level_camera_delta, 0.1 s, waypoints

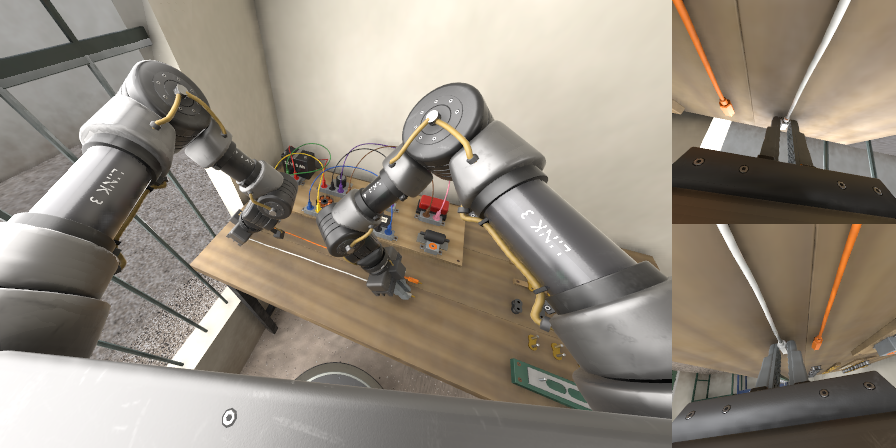R 178 562 228, 62 74 -25, 36 0 93, 11. L -308 562 417, -62 74 24, -36 0 -93, 11. Base. Camera 578, 0 78 63, 100 0 0

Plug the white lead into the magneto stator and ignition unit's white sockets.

R499481502500500500489 L504481504500500500489 B500500500
